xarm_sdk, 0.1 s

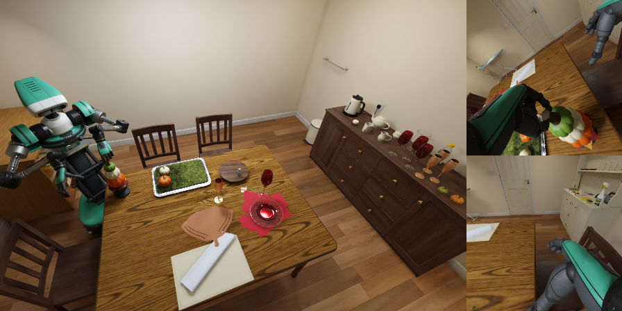R 566 -210 335, 50 30 -82, 51 -86 0, 96, tips 15 -23 117, 21 117 118, 4 117 119, -13 118 115, -28 115 95. L 539 22 358, 0 0 -100, -92 39 0, 4, tips 7 -32 124, 26 -56 126, 7 -44 69, -10 -41 62, -21 -41 56. Base. Camera 1799 -390 1414, -38 63 -68, 83 55 5
right.set_servo_cartesian([565.9, -209.6, 335.1, 179.9, -35.3, 31.0])
right.set_gripper_position(850)
right.move_thumb(14.7, -23.4, 117.1)
right.move_index(21.0, 117.0, 117.5)
right.move_middle(3.7, 117.1, 118.7)
right.move_ring(-12.9, 117.5, 115.4)
right.move_little(-28.2, 114.7, 94.5)
left.set_servo_cartesian([538.6, 22.4, 357.7, -179.8, 0.0, -113.2])
left.set_gripper_position(34)
left.move_thumb(7.0, -31.6, 123.9)
left.move_index(26.2, -56.5, 125.6)
left.move_middle(6.6, -44.2, 68.6)
left.move_ring(-9.9, -41.3, 62.0)
left.move_little(-21.2, -41.1, 55.7)
base.move(0.0, 0.0, 0.0)

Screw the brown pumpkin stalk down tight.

right.set_servo_cartesian([565.7, -209.7, 335.2, 179.9, -35.3, 31.0])
right.move_thumb(15.1, -23.4, 117.3)
right.move_index(20.9, 117.1, 117.4)
right.move_middle(3.7, 117.1, 118.6)
right.move_ring(-12.9, 117.6, 115.3)
right.move_little(-28.3, 114.9, 94.6)
left.set_servo_cartesian([538.1, 22.2, 357.4, -179.8, 0.0, -113.3])
left.set_gripper_position(0)
left.move_thumb(2.0, -32.6, 123.9)
left.move_index(29.2, -53.5, 125.6)
left.move_middle(6.6, -44.3, 68.0)
left.move_ring(-9.9, -41.3, 61.2)
left.move_little(-20.9, -41.2, 55.7)
base.move(0.0, 0.1, 0.0)
